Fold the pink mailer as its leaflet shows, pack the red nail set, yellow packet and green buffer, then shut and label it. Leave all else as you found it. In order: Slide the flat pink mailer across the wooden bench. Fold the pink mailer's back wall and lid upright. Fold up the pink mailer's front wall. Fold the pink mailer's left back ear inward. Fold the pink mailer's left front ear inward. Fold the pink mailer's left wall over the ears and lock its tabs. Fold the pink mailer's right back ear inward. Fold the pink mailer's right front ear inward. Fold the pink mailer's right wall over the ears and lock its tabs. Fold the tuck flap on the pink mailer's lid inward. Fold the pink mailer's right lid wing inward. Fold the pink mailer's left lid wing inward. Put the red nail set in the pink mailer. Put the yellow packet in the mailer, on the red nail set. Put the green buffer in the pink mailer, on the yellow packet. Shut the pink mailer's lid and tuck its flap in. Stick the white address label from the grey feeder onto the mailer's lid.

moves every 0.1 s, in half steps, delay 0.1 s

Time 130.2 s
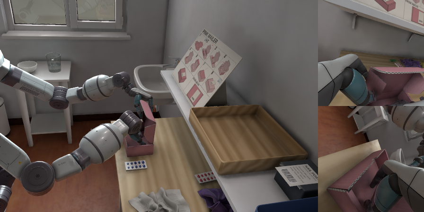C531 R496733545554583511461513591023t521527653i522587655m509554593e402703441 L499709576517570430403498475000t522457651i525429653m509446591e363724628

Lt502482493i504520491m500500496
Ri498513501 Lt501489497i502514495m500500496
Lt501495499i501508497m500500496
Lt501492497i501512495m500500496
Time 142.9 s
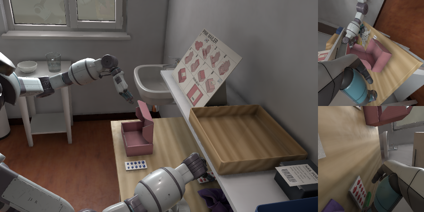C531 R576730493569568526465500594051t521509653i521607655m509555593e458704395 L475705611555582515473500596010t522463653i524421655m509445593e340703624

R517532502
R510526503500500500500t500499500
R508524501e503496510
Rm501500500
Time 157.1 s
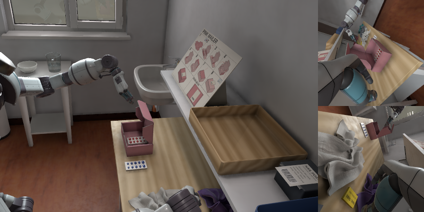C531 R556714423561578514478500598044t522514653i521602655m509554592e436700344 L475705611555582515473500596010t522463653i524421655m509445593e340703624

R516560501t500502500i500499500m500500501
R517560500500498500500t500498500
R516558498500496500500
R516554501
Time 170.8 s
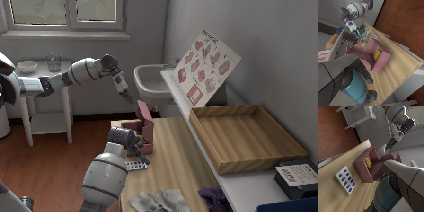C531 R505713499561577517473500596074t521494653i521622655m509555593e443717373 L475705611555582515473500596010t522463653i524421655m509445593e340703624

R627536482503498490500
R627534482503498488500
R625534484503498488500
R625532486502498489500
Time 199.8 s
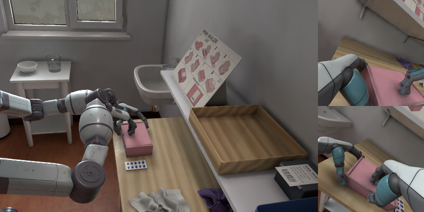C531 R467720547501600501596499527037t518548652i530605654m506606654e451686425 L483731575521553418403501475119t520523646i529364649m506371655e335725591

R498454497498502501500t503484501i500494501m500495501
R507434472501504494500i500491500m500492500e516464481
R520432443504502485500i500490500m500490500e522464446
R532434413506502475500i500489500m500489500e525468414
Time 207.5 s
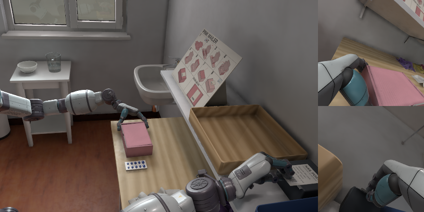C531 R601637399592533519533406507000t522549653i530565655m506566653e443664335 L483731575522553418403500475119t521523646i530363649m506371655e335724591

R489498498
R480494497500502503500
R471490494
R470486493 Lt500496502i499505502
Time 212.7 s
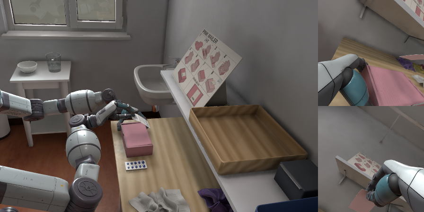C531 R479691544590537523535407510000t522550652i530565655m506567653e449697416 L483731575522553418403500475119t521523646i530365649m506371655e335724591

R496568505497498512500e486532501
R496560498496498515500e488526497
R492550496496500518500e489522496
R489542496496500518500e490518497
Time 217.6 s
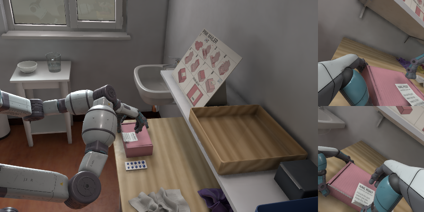C531 R479712542495600498596505526065t524513653i530598655m505598654e447695426 L483731575522553418403500475119t522524646i530365650m506371655e335724591

R502542496t496504500e507496482 Lt497495502i500503501
R502532499t497503501e499508488
R500518500t500503501i500498500m500499500
Rt501501500i500501500m501500500
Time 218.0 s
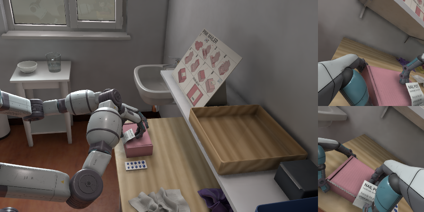C531 R479718541493600498596507526060t520518653i530597654m505598654e448694424 L483731575522553418403500475119t521523646i530364649m506371655e335724590

Rt502500500
hold
hold
Rm499500500
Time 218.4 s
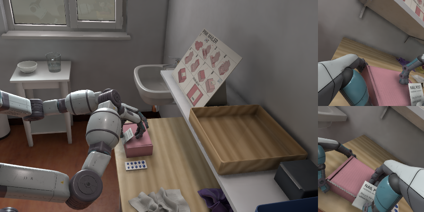C531 R479719541494600499596506526060t521518653i530598654m506598654e448694424 L483731575521553418403500475119t520523646i530364649m506371655e335724591

hold
R502506499i500501501
R500502500500500500500
R497498500501500494500 Lt500496501
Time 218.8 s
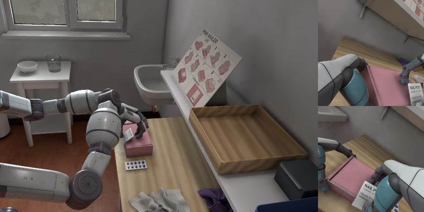C531 R479719541494600499596506526060t522518653i530598654m505598654e448694424 L483731575521553418403500475119t520523646i530364649m506371655e335724591

R494496499502500489500t500499500
R493494498505500486500
R493494498504500485500
R490494497504500485500i500500499
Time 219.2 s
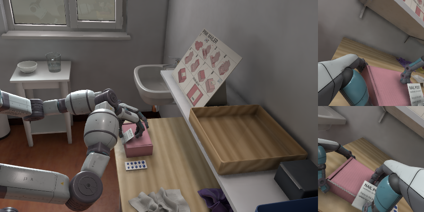C531 R478718541502600501596497526061t522518653i530599655m505598654e448695421 L483731575521553418403500475119t521523646i530364649m506371655e335724591

R492494499504500485500
hold
R499500498500500497500
hold
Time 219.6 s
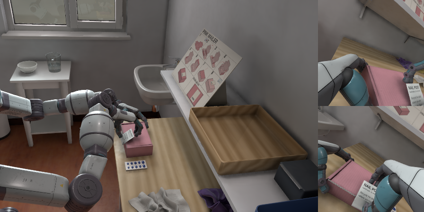C531 R477717541511599503596489526061t522517653i530599654m505598654e448696420 L483731575522553418403500475119t521523646i530364649m506371655e335724591

R500500500
hold
Ri500510500m500510500
Ri500511500m500512500
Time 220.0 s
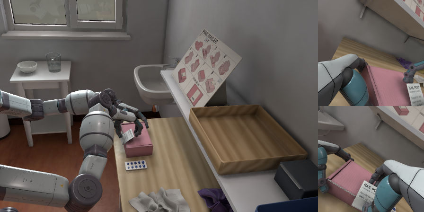C531 R477717541511599503596489526061t522517653i530599654m505599654e448696420 L483731575522553418403500475119t521523646i530364649m506371655e335724591

Ri500509500
hold
hold
hold
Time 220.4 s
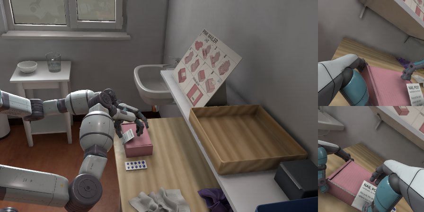C531 R477717541511599503596489526072t521517653i530609654m505610654e448696420 L483731575522553418403500475119t521523646i530364649m506371655e335724591

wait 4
R500494500
R500486500500500497500
R498482501501500494500e507486500
R498484501
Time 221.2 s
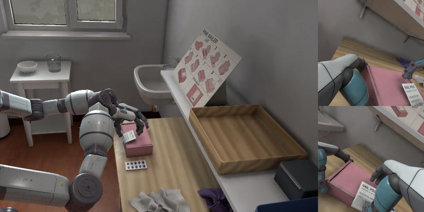C531 R477715541512599503596487526072t521517653i530609654m505610654e449695420 L483731575522553418403500475119t521523646i530364649m506371655e335724591

R500484500502500496500
R502484503501500494500
R506482505502500493500
R510482507503500490500
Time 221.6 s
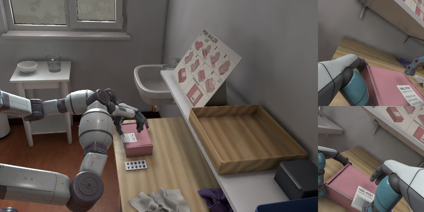C531 R478711541517598505595483526072t521517653i530609654m505610654e450693420 L483731575521553418403500475119t521523646i530364649m506371655e335724591

R516486508503500490500
R519490508501500492500
R521496512501500494500
R524500512502500496500
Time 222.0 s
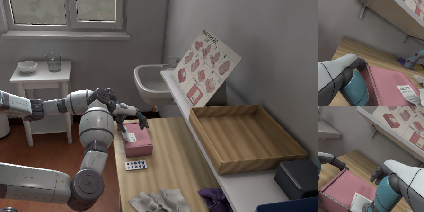C531 R482708543523597506594477525072t520517653i530609654m505610654e450691421 L483731575521553418403500475119t521523646i530364649m506371655e335724591

R524502512502500496500
R524500512e502490506
R521502512e502490506
R516504508
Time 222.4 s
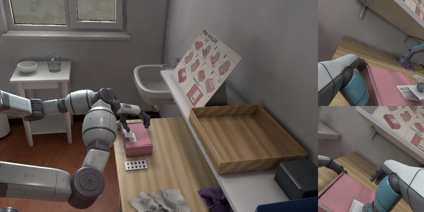C531 R487708546524597506593475525073t521517653i530609654m505610654e450690422 L483731575521553418403500475119t521523646i530364649m506371655e335724591

R515506506 Lt501496501i499504501
R514504505502500499500
R508504504
hold
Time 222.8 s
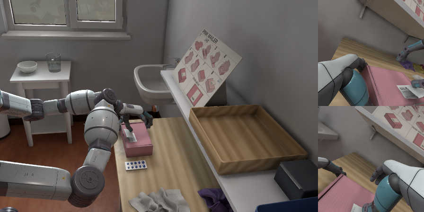C531 R490709547524597507593475525073t521517653i530609654m505610654e450690423 L483731575521553418403500475119t522523646i529365649m506371655e335724591

R500500500
hold
hold
R496496498501500494500 Lt498496502
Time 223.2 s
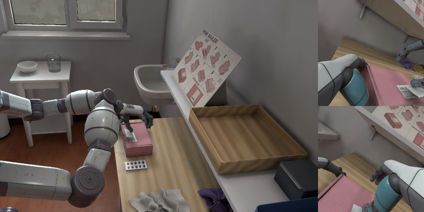C531 R490709547525597507593474525073t521517653i530609654m505610654e450690423 L483731575521553418403500475119t522523646i529365649m506371655e335724591

R492490496501500492500
R489488496503500490500
R489488496503500490500
R488492494502502489500
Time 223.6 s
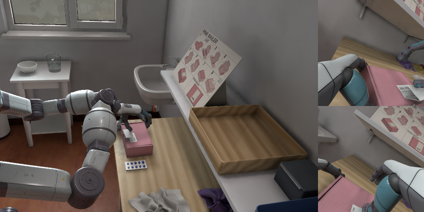C531 R488707546531595509591468525073t521517653i530609654m505610654e450690421 L483731575521553418403500475119t521524646i529365649m506371655e335724591

R488492494502502489500
R488494494502500489500
R488494494503498488500e505496486
R488494494503500488500
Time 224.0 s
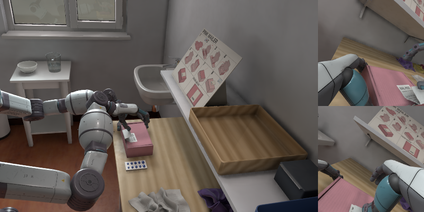C531 R486705545540591510588459524073t521517653i530609654m505610654e451690419 L483731575521553418403500475119t521524646i529365649m506371655e335724591

R486492495503500490500
hold
R497498500500500497500
hold
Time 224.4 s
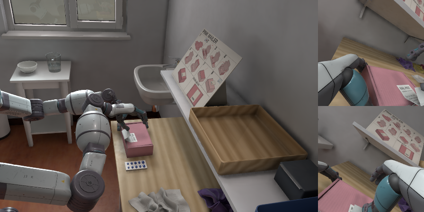C531 R485704544544589512586454523073t521517653i530609654m505610654e451690418 L483731575521553418403500475119t521524646i529365649m506371655e335724591

hold
R492502496502500496500
R481502492503498490500
R477502490502498486500
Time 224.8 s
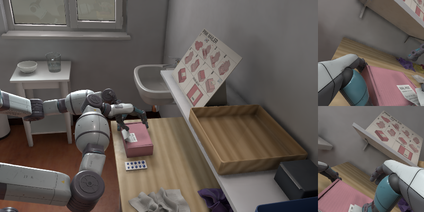C531 R483704544548587513584451523073t521517653i530610654m505610654e451691417 L483731575521553418403500475119t521524646i529365649m506371655e335724591

R477502490504498485500
R477504492505498486500e500506487
R477506492505498486500e500504490 Lt498495501i501503502
R478506494504498485500
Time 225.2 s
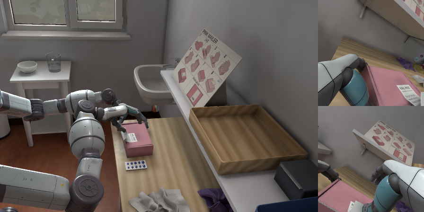C531 R478704542557581516578441522073t521517653i530610654m505610654e451693414 L483731575522553418403500475119t521523646i529365649m506371655e335725591

R480508493504498485500
R478508491504498485500
R478508491504500485500
R480512493504500485500
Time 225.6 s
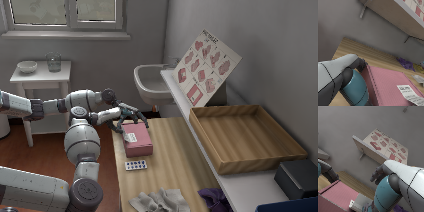C531 R474705540564574519571433521073t521517653i530610654m505610654e450695412 L483731575522553418403500475119t521523646i530363649m506371655e335725591

R480514493504498485500e497506492
R481516494505498484500e498506491
R481514494505498484500
R481518494505498484500
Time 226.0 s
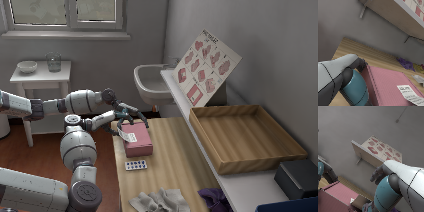C531 R470708539574564523561423519073t521517653i530610654m505610654e449698411 L483731575522553418403500475119t521523646i530363649m506371655e335725591

R484514495505498486500
R489510496503498490500
hold
hold
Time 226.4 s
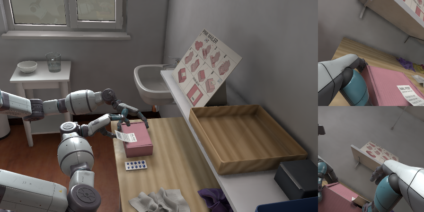C531 R468710538578557525555418518073t521517653i530610654m505610654e449699409 L483731575522553418403500475119t521523646i530363649m506371655e335724591

hold
R500502500t500503500i500495500m500496500 Lt500496501i500506502
R497502500t500505500i500494500m500495500
R497504500i500494500m500495500
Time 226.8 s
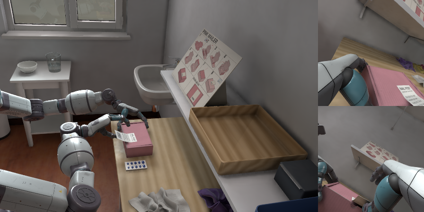C531 R468710538578558525555418518067t522519653i530606654m505607654e448700410 L483731575522553418403500475119t521523646i530364649m506371655e335724591

R497504500i500494500m500495500
R497504500t500502500i500495500m500495500
R494502499i500495500m500495500
Rt500502500i500495500m500495500
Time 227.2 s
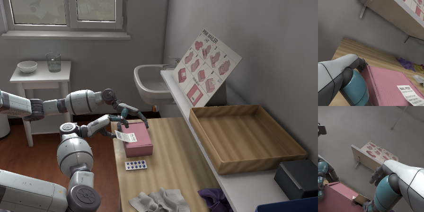C531 R467711538578558525555418518059t522522653i530600654m505602654e448700409 L483731575522553418403500475119t521523646i530365649m506371655e335724591

R497504500t500502500i500495500m500495500e501496502
R497504500t500502500i500495500m500495500
R497504500t500503500i500495500m500495500
R496504498t500503500i500496500m500495500
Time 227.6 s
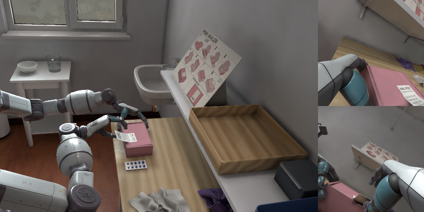C531 R466712538578558525555418518049t522525653i530593654m506595654e448700410 L483731575522553418403500475119t521523646i530365649m506371655e335724591

Rt500503500i500496500m500495500
R497502500t500503500i500496500m500495500
R497504500t500503500i500496500m500495500
R494504499t500504500i500496500m500495500
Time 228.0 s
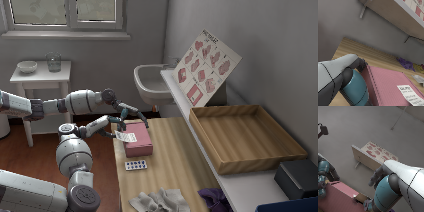C531 R465712537578558525555418518040t522528653i530588654m506589654e448701410 L483731575522553418403500475119t521523646i530365649m506371655e335724591

Rt500504500i500496500m500495500
R497502500t500504500i500496500m500495500
R497504500t500504500i500496500m500495500
R497504500t500504500i500496500m500495500
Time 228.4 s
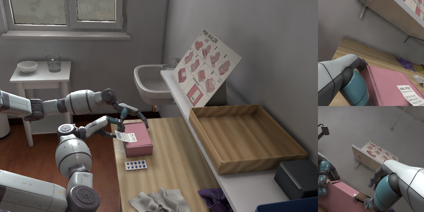C531 R465713537578558525555418518030t522533653i530583654m506582654e448701410 L483731575522553418403500475119t521523646i530365649m506371655e335724591

R497504500t500504500i500496500m500495500
R497502500t500504500i500496500m500495500
R497502500t500504500i500496500m500495500
R497502500t499505500i500496500m500495500 Li500504501
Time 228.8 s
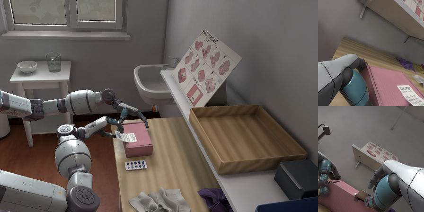C531 R464713537578558525555418518020t522537653i530578654m506576654e447702410 L483731575522553418403500475119t521523646i530365649m506371655e335724591

R496504498t499505500i500496500m500495500
R497502500t500505500i500496500m500495500
Rt500505500i500496500m500495500
Rt500505500i500495500m500495500
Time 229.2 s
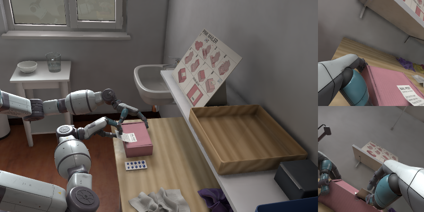C531 R464714537578558525555418518008t522543653i530573654m506570655e447702410 L483731575522553418403500475119t521523646i530365649m506371655e335724591

Rt500505500i500495500m500495500
Rt500505500i500495500m500496500
Rt500505500i500495500
Rt500503499i500499499
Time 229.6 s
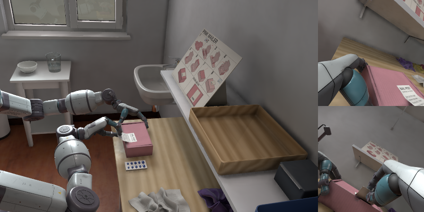C531 R464714537578558525555418518000t521547654i530568655m506566655e447702410 L483731575522553418403500475119t521523646i530365649m506371655e335724591

Rt501509497i500496498m501496498
Rt502515494i500492496m501494497
Rt502516494i500490496
Rt501516494i499489496m500494497
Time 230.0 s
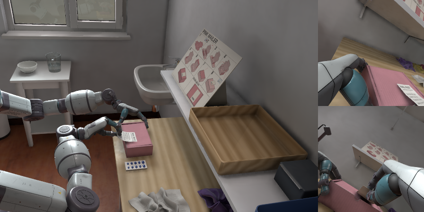C531 R464714537578558525555418518000t522550653i530567654m506565655e447702410 L483731575521553418403500475119t521523646i530365649m506371655e335724591

hold
hold
R509496506497502500500
R518492511494502499500e507484512
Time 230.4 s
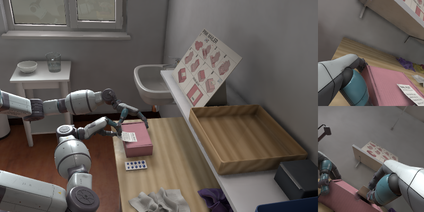C531 R464714537578558525555418518000t522550653i529566654m506565654e447702410 L483731575521553418403500475119t521523646i530365649m506371655e335724591

R526494515496502501500e507482512
R531498514498502504500e504490512
R534500515499502506500e503494510
R534500515499502506500e500494510
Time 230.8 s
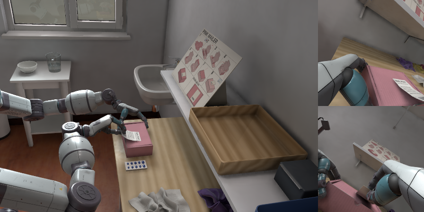C531 R471713541577560522557420519000t521550653i529566654m506565654e448699413 L483731575522553418403500475119t521523646i530365649m506371655e335725591

R532500513498502504500e500494510
R527504510496502505500e500496507
R523504508499500506500e501498504
R519502508499500506500
